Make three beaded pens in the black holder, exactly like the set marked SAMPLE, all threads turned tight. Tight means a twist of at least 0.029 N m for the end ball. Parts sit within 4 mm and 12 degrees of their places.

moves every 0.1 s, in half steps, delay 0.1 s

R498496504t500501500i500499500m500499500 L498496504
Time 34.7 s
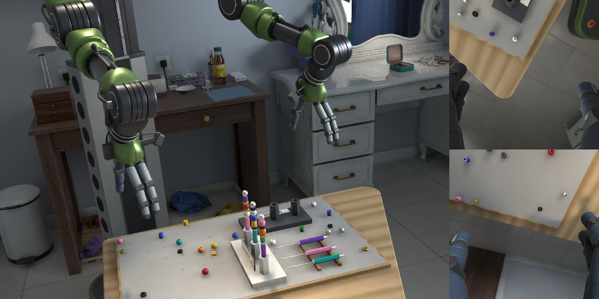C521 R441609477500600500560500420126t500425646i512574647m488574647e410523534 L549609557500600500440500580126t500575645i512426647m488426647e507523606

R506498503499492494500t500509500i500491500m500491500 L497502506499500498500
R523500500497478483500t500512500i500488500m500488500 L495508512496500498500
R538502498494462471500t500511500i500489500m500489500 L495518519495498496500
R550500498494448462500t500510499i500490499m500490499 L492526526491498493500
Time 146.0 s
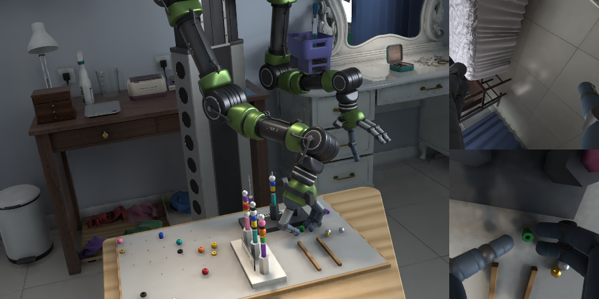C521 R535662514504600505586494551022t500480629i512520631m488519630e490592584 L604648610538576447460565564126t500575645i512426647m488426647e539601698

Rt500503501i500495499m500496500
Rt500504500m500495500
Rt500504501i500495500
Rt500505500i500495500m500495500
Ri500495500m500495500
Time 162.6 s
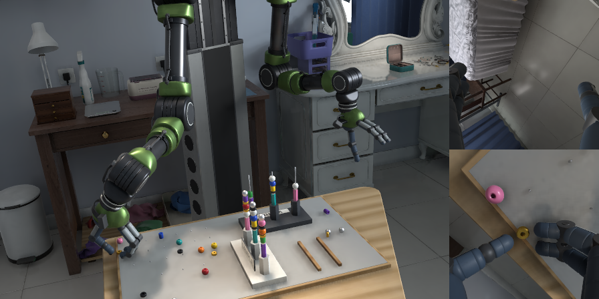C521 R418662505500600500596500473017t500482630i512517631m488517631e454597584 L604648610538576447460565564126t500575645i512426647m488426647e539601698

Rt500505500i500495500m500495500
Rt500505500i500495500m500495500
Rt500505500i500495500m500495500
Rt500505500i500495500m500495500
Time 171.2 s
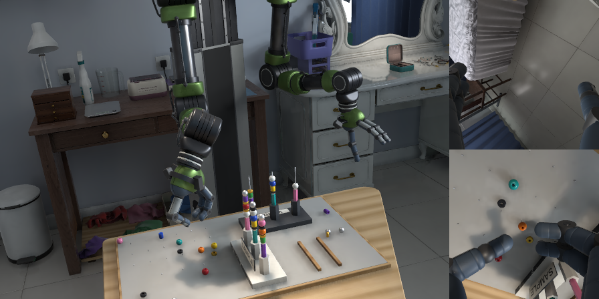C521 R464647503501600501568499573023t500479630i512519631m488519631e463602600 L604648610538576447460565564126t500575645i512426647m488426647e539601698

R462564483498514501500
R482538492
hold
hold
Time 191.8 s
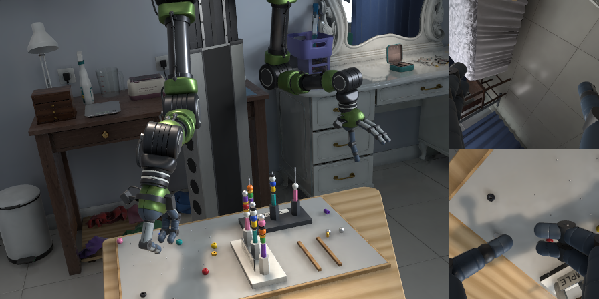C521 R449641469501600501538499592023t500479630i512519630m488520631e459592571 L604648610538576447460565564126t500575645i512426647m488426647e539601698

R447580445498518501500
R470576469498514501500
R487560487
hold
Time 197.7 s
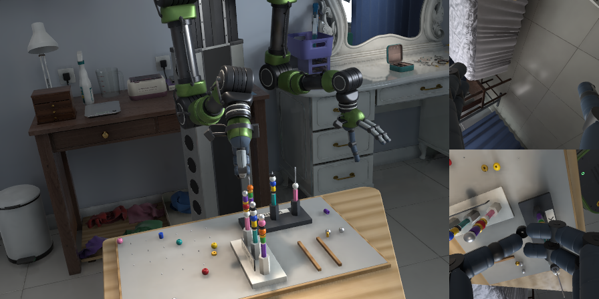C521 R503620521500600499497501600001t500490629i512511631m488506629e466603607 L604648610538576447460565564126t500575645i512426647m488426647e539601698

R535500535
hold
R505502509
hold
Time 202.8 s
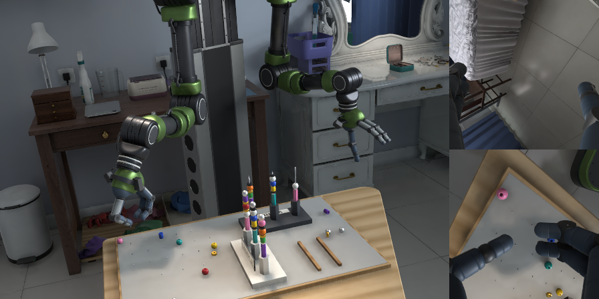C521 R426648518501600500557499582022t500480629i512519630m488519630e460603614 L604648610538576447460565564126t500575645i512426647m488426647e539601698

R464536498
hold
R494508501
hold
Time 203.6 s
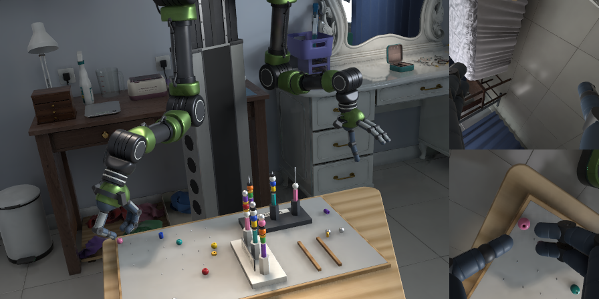C521 R417655517500600500563500578022t500480629i512519630m488519630e459603611 L604648610538576447460565564126t500575645i512426647m488426647e539601698

R498538504502502499500
R498534504
R499520503
hold
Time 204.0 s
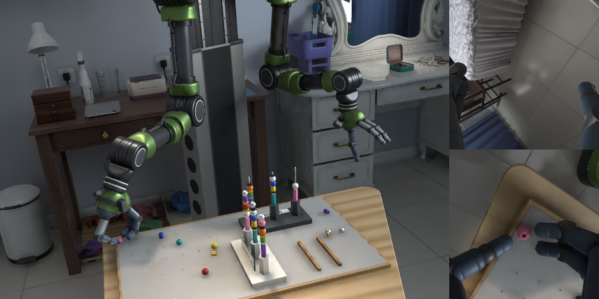C521 R417661517500600501564499577022t500480629i512519630m488519630e459603611 L604648610538576447460565564126t500575645i512426647m488426647e539601698

hold
hold
hold
Rt500505500i500495500m500495500
hold
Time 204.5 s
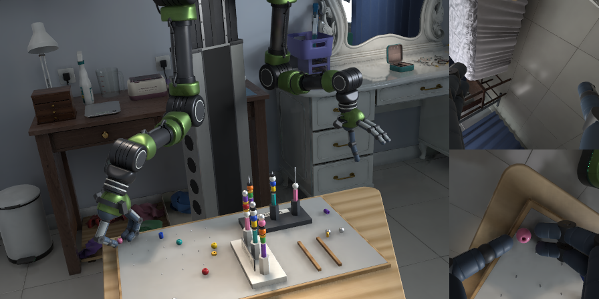C521 R417662517500600501564499577021t500480629i512518630m488519630e459603611 L604648610538576447460565564126t500575645i512426647m488426647e539601698

Rt500505500
Rt500505500i500495500m500495500
Rt500505500i500495500m500495500
Rt500505500i500495500m500495500
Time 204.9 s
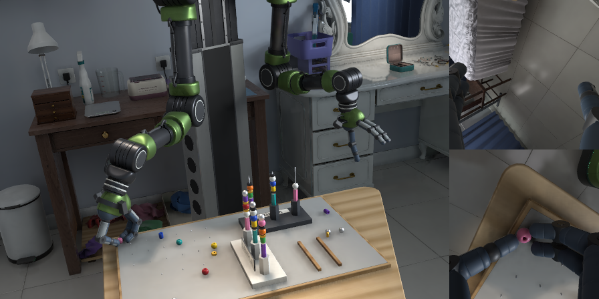C521 R417662517500600501564499577009t500486630i512513631m488512630e459603611 L604648610538576447460565564126t500575645i512426647m488426647e539601698

Rt500499500i500501500m500495500
Rm500495500
Rt500499499m500495500
Rt500502499i500498499m500501500
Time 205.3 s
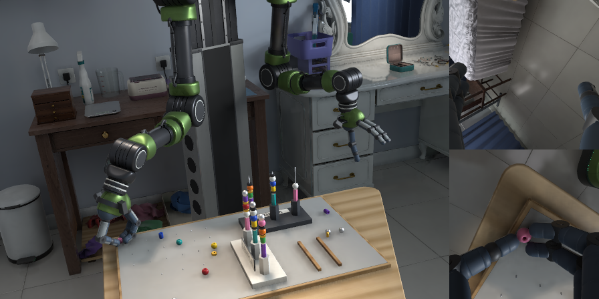C521 R417662517500600501564499577007t500486630i512514631m488507630e459603611 L604648610538576447460565564126t500575645i512426647m488426647e539601698

Rt500505498i500497499m500500499
Rt500506497i500496498m500500498
R502490503498498501500
R508474502498496501500t500503498i500495498
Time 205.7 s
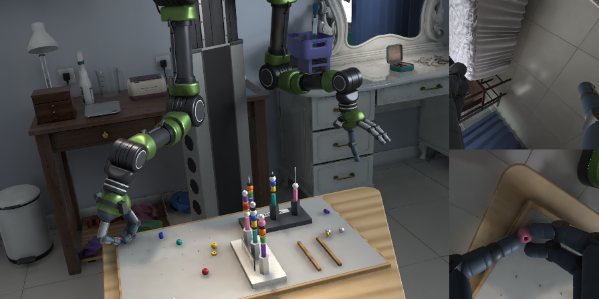C521 R417662517500600501564499577004t500488629i512514631m488507629e459603611 L604648610538576447460565564126t500575645i512426647m488426647e539601698

R528454504500492500500m500499500
R557438506500486500500t500502499
R589432510500480500500
R614430512500474500500
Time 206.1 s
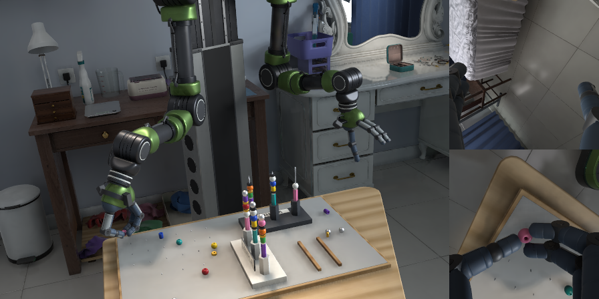C521 R424654518500600500559500581004t500488629i512513631m488506629e460603614 L604648610538576447460565564126t500575645i512426647m488426647e539601698

R629432514500470500500
R634434514500468500500
R637436516501464497500
R639434515501462497500
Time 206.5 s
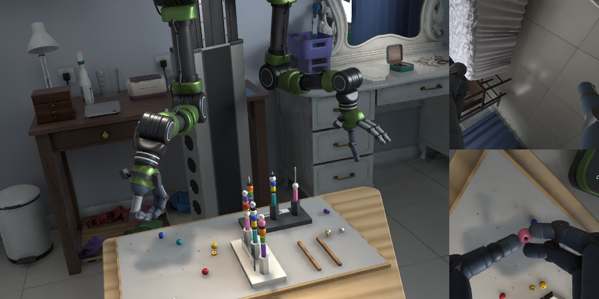C521 R444644519499600500545501589004t500488629i512513631m488506629e462603619 L604648610538576447460565564126t500575645i512426647m488426647e539601698

R639434515501462497500
R639434515501460497500
R638434514501460497500
R638434514501460497500
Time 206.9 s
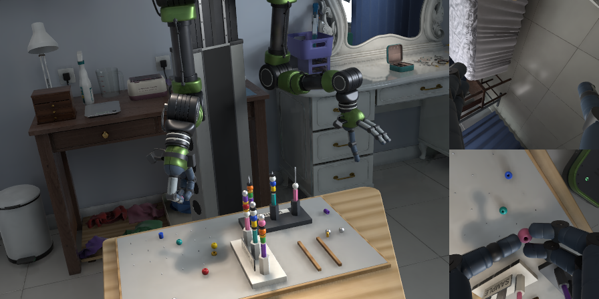C521 R465634521499600500526500597004t500488629i512513631m488506629e461603620 L604648610538576447460565564126t500575645i512426647m488426647e539601698

R639436515501462497500
R641438514501464497500
R641444514501468497500
R638450514501470497500
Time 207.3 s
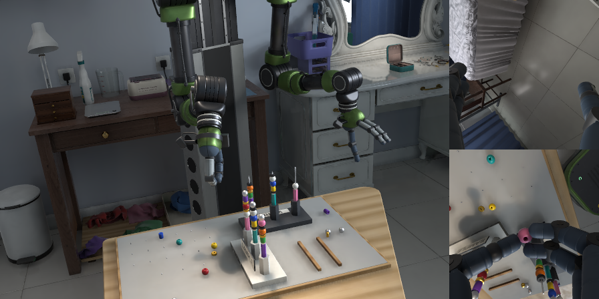C521 R487624523500600500507500600004t500488629i512513631m488506629e462603615 L604648610538576447460565564126t500575645i512426647m488426647e539601698

R626464514502472499500
R605478512500478500500
R575488509500484500500
R544494507
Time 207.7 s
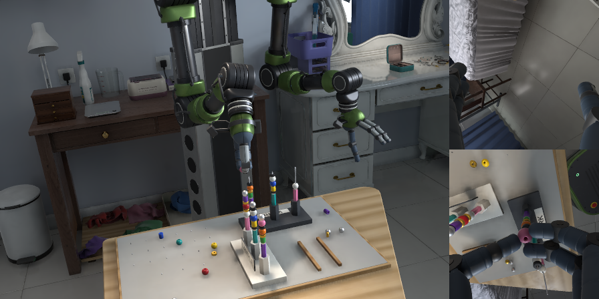C521 R504620524499600500494500600004t500488629i512513631m488506629e466603609 L604648610538576447460565564126t500575645i512426647m488426647e539601698

hold
R506498503
hold
R501498502501500497500
hold
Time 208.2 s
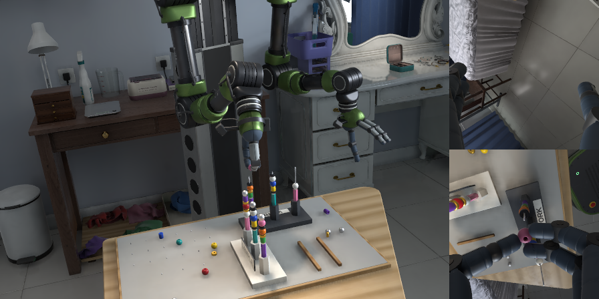C521 R507620524499600500492500600004t500488629i512513631m488506629e466603608 L604648610538576447460565564126t500575645i512426647m488426647e539601698

hold
hold
R491510501
R484520500
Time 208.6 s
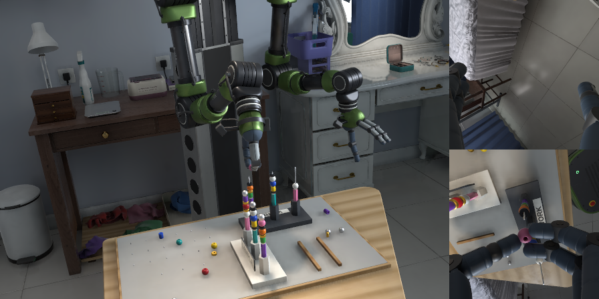C521 R507620524500600501492499600004t500488629i512513631m488506629e466603608 L604648610538576447460565564126t500575645i512426647m488426647e539601698

R482528501
R487528501
R493528500498500501500t500502500i500494497
R498526501
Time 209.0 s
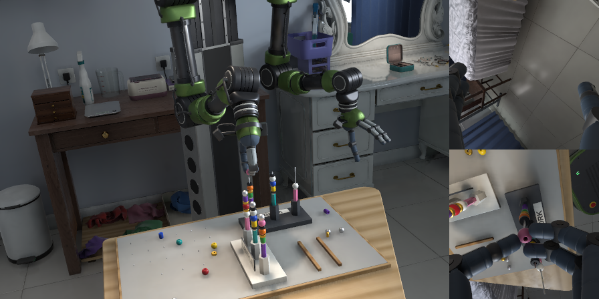C521 R505623524500600501492499600004t500488629i512513631m488506629e465603610 L604648610538576447460565564126t500575645i512426647m488426647e539601698

R501526502
R501522502
hold
hold
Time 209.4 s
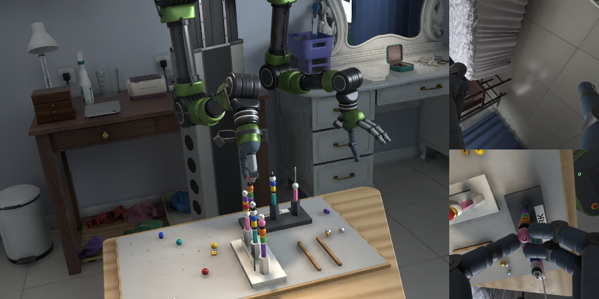C521 R505627524500600500492500600004t500488630i512513630m488506629e464603612 L604648610538576447460565564126t500575645i512426647m488426647e539601698

hold
hold
R499500503
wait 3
Rt500502499i500497499
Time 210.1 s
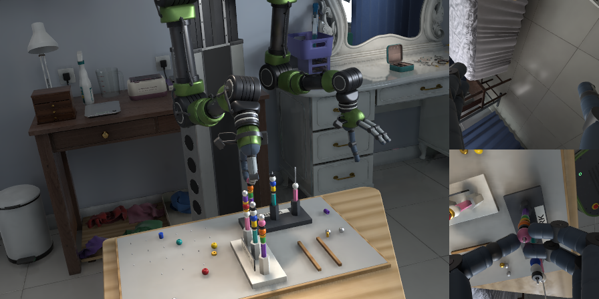C521 R505629524500600500492500600004t500488630i512513630m488506629e464603612 L604648610538576447460565564126t500575645i512426647m488426647e539601698

Rt500501500i500499500
Rt500498500i500502500m500502500
Rt500497500i500503500m500503500
Rt500496499i500504499m500505500
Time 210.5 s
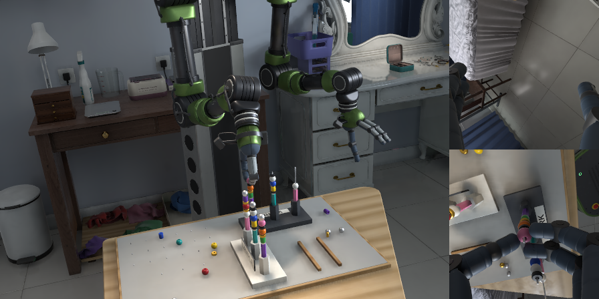C521 R505629524500600500492500600008t500486630i512515631m488507629e464603612 L604648610538576447460565564126t500575645i512426647m488426647e539601698

Rt500493500i500507500m500511501
Ri500504500m500510501
Rm500508501
hold
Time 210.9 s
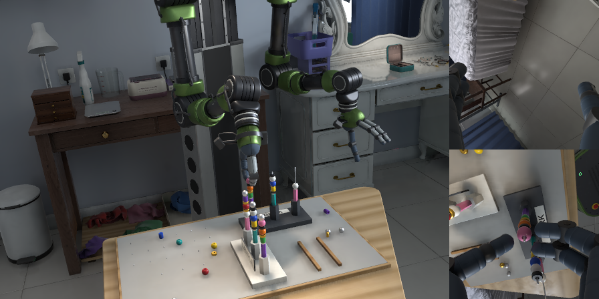C521 R505629524500600500492500600022t500479630i512520631m488517630e464603612 L604648610538576447460565564126t500575645i512426647m488426647e539601698

Rm500502501
R503488501
R506468499500498500500
R528452493500494500500m500501500
R561450485500490500500
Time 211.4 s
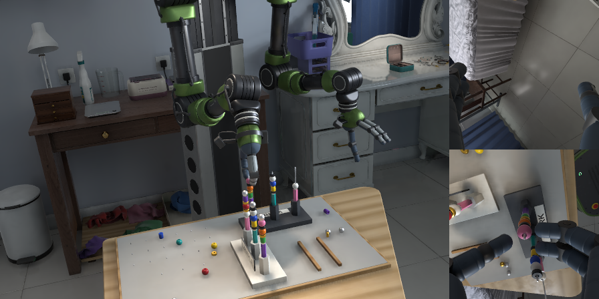C521 R505626524500600500492500600023t500479630i512520631m488519631e465603610 L604648610538576447460565564126t500575645i512426647m488426647e539601698

R593460477500486500500
R617476470500482500500
R626496470500480500500
R628518469499478498500
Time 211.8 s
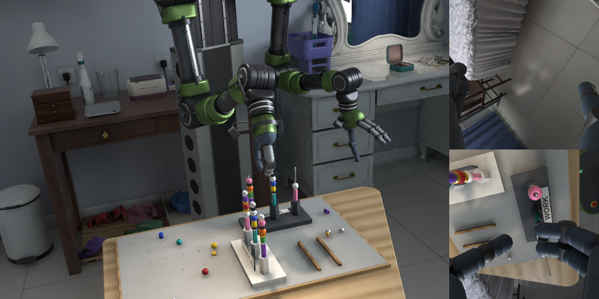C521 R519621520499600500484500599023t500479630i512520631m488520631e473601600 L604648610538576447460565564126t500575645i512426647m488426647e539601698

R622542470499476498500
R609568473499474498500
R593590477499476498500
R579608481499478498500
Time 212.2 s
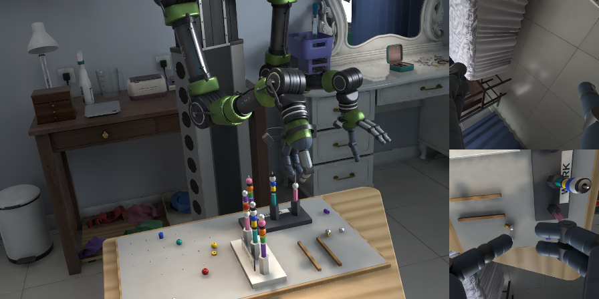C521 R536626515499600500474500596023t500479630i512520631m488520631e479599595 L604648610538576447460565564126t500575645i512426647m488426647e539601698

R565616485499480498500
R556616485499482498500
R543606491499486498500
R529590494499488498500
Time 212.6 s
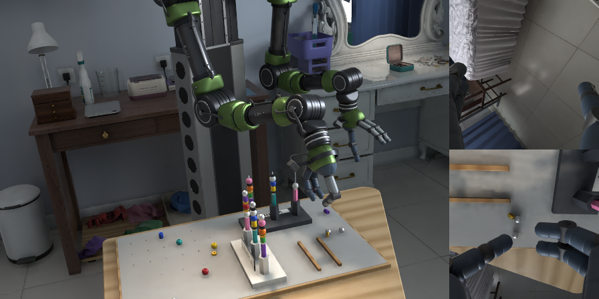C521 R548645512499600500462499592023t500479630i512520631m488520631e485597591 L604648610538576447460565564126t500575645i512426647m488426647e539601698

R517564497
R506538499
hold
R498506501
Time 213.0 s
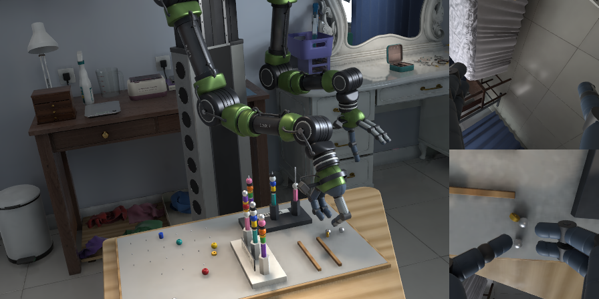C521 R551655511499600500458500591023t500479630i512520631m488520631e486596591 L604648610538576447460565564126t500575645i512426647m488426647e539601698

hold
hold
hold
hold
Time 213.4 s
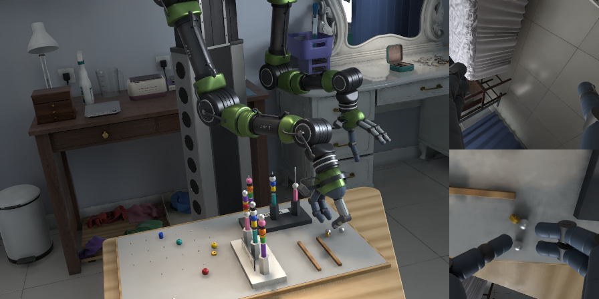C521 R551655511500600500458500591023t500479630i512520631m488520631e485596591 L604648610538576447460565564126t500575645i512426647m488426647e539601698

R498516501
R498532501
R498540501
R498534501499500498500
R501522502
